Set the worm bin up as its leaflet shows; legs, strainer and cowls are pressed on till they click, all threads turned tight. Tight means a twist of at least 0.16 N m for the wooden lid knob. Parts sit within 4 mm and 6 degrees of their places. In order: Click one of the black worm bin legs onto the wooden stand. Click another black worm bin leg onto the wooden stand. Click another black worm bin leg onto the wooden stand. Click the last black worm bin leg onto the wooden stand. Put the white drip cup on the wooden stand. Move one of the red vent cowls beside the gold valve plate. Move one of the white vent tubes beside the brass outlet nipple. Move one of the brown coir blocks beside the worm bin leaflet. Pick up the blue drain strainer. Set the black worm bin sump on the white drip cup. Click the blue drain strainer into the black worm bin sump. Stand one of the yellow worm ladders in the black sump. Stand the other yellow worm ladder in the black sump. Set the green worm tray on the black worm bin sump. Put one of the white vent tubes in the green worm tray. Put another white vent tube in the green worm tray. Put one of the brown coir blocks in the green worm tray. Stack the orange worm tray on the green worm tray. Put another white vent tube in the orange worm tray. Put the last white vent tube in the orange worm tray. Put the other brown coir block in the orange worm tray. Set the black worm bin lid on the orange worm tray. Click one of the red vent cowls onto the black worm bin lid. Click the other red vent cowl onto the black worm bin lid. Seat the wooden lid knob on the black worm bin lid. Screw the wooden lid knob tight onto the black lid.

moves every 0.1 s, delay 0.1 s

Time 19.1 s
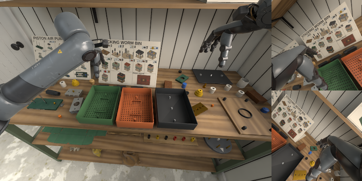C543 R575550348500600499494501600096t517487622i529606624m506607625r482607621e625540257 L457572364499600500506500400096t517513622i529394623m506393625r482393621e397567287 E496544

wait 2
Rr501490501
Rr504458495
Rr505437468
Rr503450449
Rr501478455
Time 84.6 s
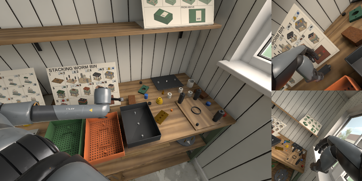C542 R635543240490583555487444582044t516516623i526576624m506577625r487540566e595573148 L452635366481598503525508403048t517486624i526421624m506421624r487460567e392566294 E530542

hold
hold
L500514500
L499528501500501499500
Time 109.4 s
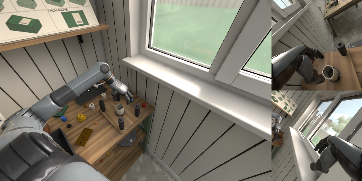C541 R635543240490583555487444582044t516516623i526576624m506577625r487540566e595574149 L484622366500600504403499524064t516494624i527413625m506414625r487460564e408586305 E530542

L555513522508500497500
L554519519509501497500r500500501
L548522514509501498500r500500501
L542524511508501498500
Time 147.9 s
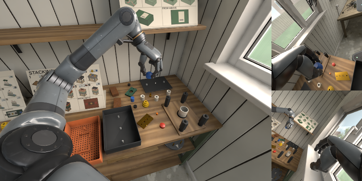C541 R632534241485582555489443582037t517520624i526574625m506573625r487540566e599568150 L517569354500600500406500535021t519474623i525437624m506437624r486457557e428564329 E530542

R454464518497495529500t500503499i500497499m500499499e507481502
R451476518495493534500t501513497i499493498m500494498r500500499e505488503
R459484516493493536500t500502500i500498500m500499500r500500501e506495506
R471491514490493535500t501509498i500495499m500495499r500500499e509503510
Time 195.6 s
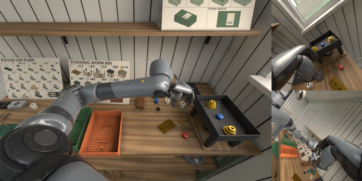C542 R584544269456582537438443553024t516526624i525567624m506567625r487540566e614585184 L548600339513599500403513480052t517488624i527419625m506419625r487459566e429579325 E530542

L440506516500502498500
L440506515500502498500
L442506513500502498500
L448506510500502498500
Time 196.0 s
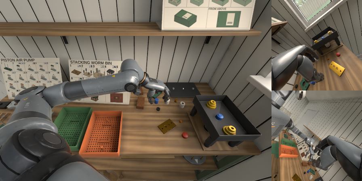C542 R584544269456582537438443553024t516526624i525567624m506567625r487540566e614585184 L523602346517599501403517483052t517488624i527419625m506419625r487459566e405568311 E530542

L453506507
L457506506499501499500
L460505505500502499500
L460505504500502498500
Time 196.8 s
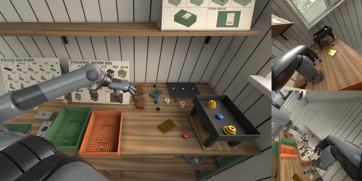C542 R584544269456582537438443553024t516526624i525567624m506567625r487540566e614585184 L483607350524597501404523488052t517488624i527419625m506419625r487459566e388572282 E530542

L437510496500502498500
L438511494500502498500
L439511493500503498500
L438512491500503498500e499505474
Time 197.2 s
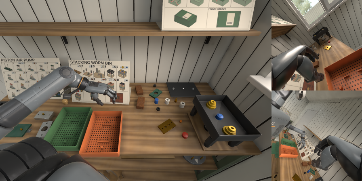C542 R584544269456582537438443553024t516526624i525567624m506567625r487540566e614585184 L457610348527596501404527491052t517488624i527419625m506419625r487459566e387581267 E530542

L438512489499502498500
L438512488499502498500
L439513487500502498500
L440513485500502497500
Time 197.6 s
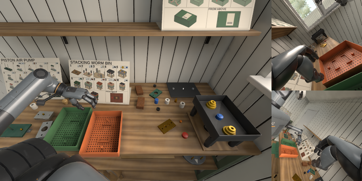C541 R584544269456582537438443553024t516526624i525567624m506567625r487540566e614585184 L431615344531595500405531495052t517488624i527419625m506419625r487459566e387583258 E530542

L440514484500502498500e499498493
L439514483500502498500
L441514483500502498500
L447515484499502498500
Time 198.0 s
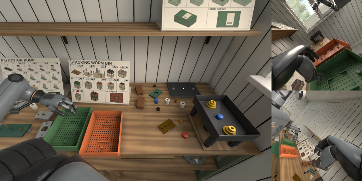C542 R584544269456582537438443553024t516526624i525567624m506567625r487540566e614585184 L405620337535594501406535498052t517488624i527419625m506419625r487459566e387583256 E530542

L454516486499502498500e497492509
L464516489e495486508
L474513492e496489508
L487508496500500500500e499496504
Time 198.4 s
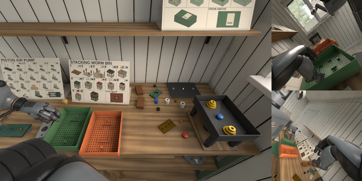C542 R584544269456582537438443553024t516526624i525567624m506567625r487540566e614585184 L388627332538593499407538500052t517488624i527419625m506419625r487459566e386579260 E530542

hold
L500500499
hold
Lt500497500i500503500m500503500
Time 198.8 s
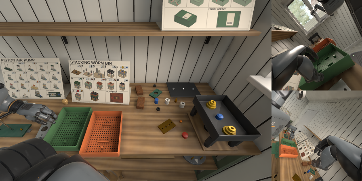C542 R584544269456582537438443553024t516526624i525567624m506567625r487540566e614585184 L386628331538592500408538500052t517488624i527419625m506419625r487459566e386579260 E530542

Lt500492500i499508500m500508500
Lt500496500i500505500m500505500
Lt500491499i500504499m500504499r500500499
L500500500t500499500i500503500m500502500r500500501
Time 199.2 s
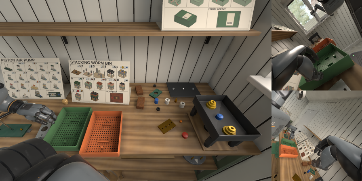C542 R584544269456582537438443553024t516526624i525567624m506567625r487540566e614585184 L386628331538593500407538500039t517481624i526425625m506425624r487459566e386579260 E530542

Lt500496500i500505500m500505500r500500501
Lt500497500
Lt500493499i500503499m500503499r500500499
Lt501481496i499509498m500508498r500500497
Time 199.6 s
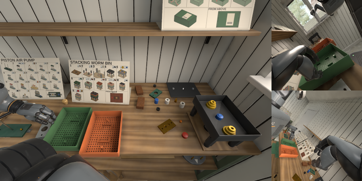C542 R584544269456582537438443553024t516526624i525567624m506567625r487540566e614585184 L386628331538593499407538500031t517477624i526430625m506430624r487459567e386579260 E530542

Lt500498500i500501500m500501500r500501500
Lt501492498i500505499m500505499r500500499
Lt500509502i500496501m500497501r500500502
Lm500497501r500500501
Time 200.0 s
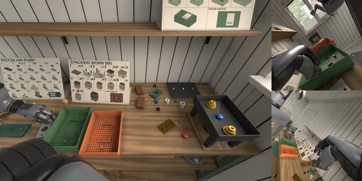C542 R584544269456582537438443553024t516526624i525567624m506567625r487540566e614585184 L386628331538593500407538500016t517467622i525435623m506435623r487460565e386579260 E530542

hold
hold
L499513502500501501500t500496500i500502500m500502500e501501506
L498526504t500494500i500504500m500505500e500499513
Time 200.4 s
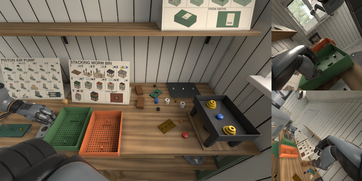C542 R584544269456582537438443553024t516526624i525567624m506567625r487540566e614585184 L386628332538593500407538500027t517475624i526431624m506431624r487460567e386579261 E530542

L498527504500500501500i500504500e501500511
L498521502t500495500i500504500m500505500e502503507
L499514500t500496500i500504500m500505500
L500508499t500496500i500504500m500505500
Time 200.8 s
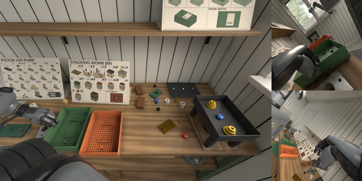C542 R584544269456582537438443553024t516526624i525567624m506567625r487540566e614585183 L385639332537593499407537500015t517468624i525436625m506437624r487460567e387580265 E530542

Lt500496500i500505500m500505500
L500501500t500496500i500505500m500505500
Lt499495500i500505500m500505500
Lt499495500i500505500m500505500
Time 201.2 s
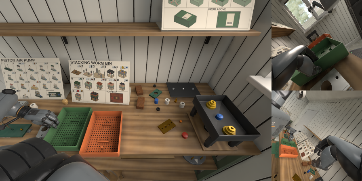C542 R584544269456582537438443553024t516526624i525567624m506567625r487540566e614586184 L385641333537593499407537500004t517463624i525442625m506443625r487460567e387581265 E530542

Lt500495500i500505500m500500499
Lt501495498i500503499m500503498
Lt502483493i499508496m500509495r500500498
Lt504473487i499513494m500515493r500500497
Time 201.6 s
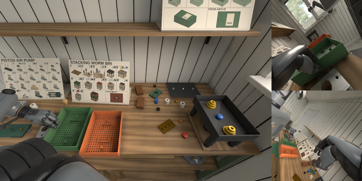C542 R584544269456582537438443553024t516526624i525567624m506567625r487540566e614586184 L385641333537593499407537500000t517461624i524444625m506444625r487460567e387581265 E530542

Lt504471485i499515493m500515492r500500497
Lm500515492r500500497
Lr500500497
Lt505473487r500500497
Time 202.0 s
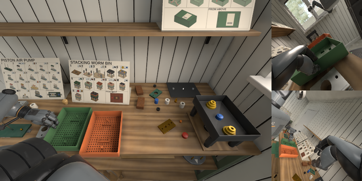C542 R584544269456582537438443553024t516526624i525567624m506567625r487540566e614585184 L385641333536593499407536500000t516459623i524445624m506445624r487460563e387581265 E530542

L500498500r500500497
hold
Lr500499497
hold
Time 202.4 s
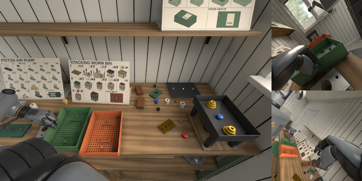C542 R584544269456582537438443553024t516526624i525567624m506567625r487540566e614585184 L385640333536593499407536500000t516459623i524445624m506445624r487460559e387580265 E530542

hold
L500486500r500499499
L501471500
L502456500
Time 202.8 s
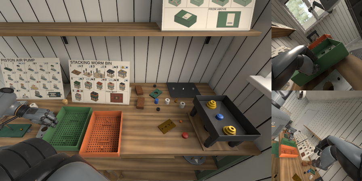C542 R584544269456582537438443553024t516526624i525567624m506567625r487540566e614585183 L385635333536593499407536500000t516459623i524444624m506445625r487458557e386578263 E530542

L505447502e493480489
L517450508e494482493
L532460514e497489495
L543471519e499495499
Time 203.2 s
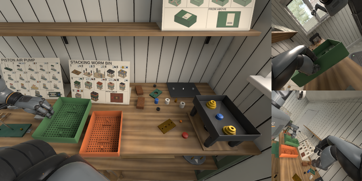C541 R584544269456582537438443553024t516526624i525567624m506567625r487540566e614585184 L393615336536593499407536501000t516459623i524444624m506445625r487458557e383571259 E530542

L548480520e499496504
L551484521
L552486521
L552486520e501499513
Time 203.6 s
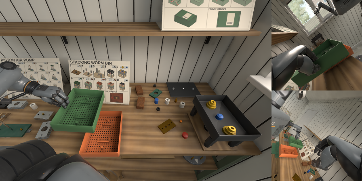C542 R584544269456582537438443553024t516526624i525567624m506567625r487540566e614585184 L414607345536593499407536501000t516459623i524444624m506445625r487458557e383570262 E530542

L553486519e501497516
L553487518e501495518
L553487517e502495521
L554488516e503495522
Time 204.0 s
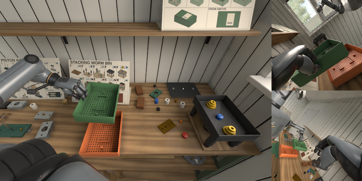C542 R584544269456582537438443553024t516526624i525567624m506567625r487540566e614585184 L437602352536593498407536501000t516459623i524444624m506445625r487458557e384567270 E530542

L555488515e504493524
L555488512e504490523
L556488510e506487526
L556489508e507486526
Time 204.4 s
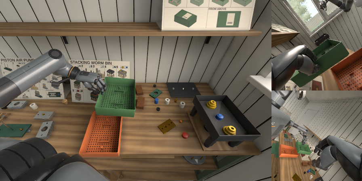C542 R584544269456582537438443553024t516526624i525567624m506567625r487540566e614585184 L461598357536593498407536501000t516459623i524444624m506445625r487458557e386562281 E530542

L556489507e508483526
L557490505e511480529
L556490503e514475529
L553491500e515481527
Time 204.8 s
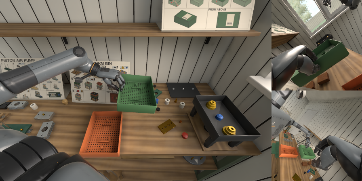C542 R584544269456582537438443553024t516526624i525567624m506567625r487540566e614585184 L486594359536593498407536501000t516459623i524444624m506445625r487458557e391552294 E530542

L549492499e515488524
L542493497
L537493497
L538494496
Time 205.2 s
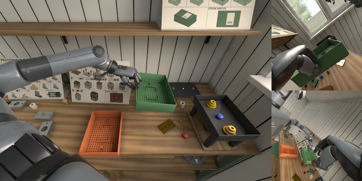C542 R584543269456582537438443553024t516526624i525567624m506567625r487540566e614585184 L504591357536593499407536500000t516459623i524444624m506445625r487458557e397547304 E530542

L543495495
L550495492
L555494490
L557493486
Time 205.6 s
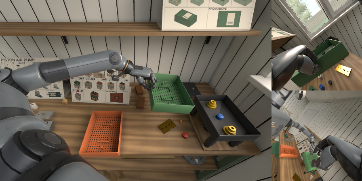C542 R584543269456582537438443553024t516526624i525567624m506567625r487540566e614585184 L524590354536593499407536500000t516459623i524444624m506445625r487458557e407555315 E530542

L557493484
L556494483
L556495482
L556495481
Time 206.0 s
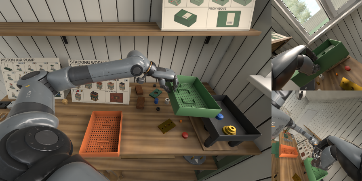C542 R584543269456582537437443553024t516526624i525567624m506567625r487540566e614585184 L548588346536593499407536500000t516459623i524444624m506445625r487458557e423564326 E530542

L555496481
L554497480
L553497479
L550501480
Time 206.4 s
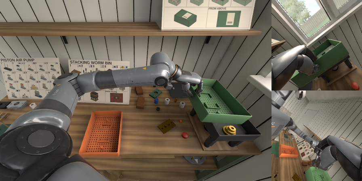C542 R584544269456582537438443553024t516526624i525567624m506567625r487540566e614585184 L571587337536593498407536500000t516459623i524444624m506445625r487458557e444570333 E530542

L543505483
L532509488e529508500
L521510492
L510507497
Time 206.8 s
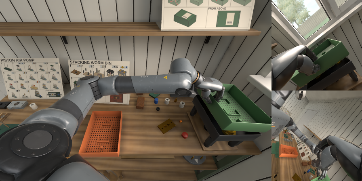C542 R584544269456582537438443553024t516526624i525567624m506567625r487540566e614585184 L585591332536593499407536500000t516459623i524444624m506445625r487458557e458573333 E530542

hold
hold
L500498500501500498500
hold
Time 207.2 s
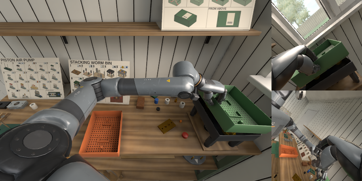C542 R584544269456582537438443553024t516526624i525567624m506567625r487540566e614585184 L587592331537593499407537500000t516459623i524444624m506445625r487458557e459574333 E530542

hold
L499499500
L499501500500500498500
L499504501500499496500t506473487i499516493m500516491r500499500
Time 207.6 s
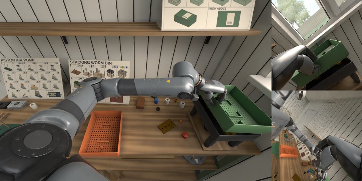C542 R584544269456582537438443553024t516526624i525567624m506567625r487540566e614585184 L587592332538592500408538500000t516459623i524444624m506445625r487458557e458575333 E530542

L499505501501499496500
L499505501501500496500
L499504500501500496500
L499505500500499496500
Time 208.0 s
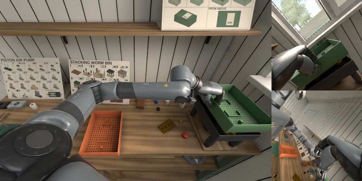C542 R584544269456582537438443553024t516526624i525567624m506567625r487540566e614585184 L586595332542591501409542500000t517459623i524444624m506445625r486457557e456578331 E530542

L499504500500499496500
L499505501501500497500
L499505501501500496500
L499505500
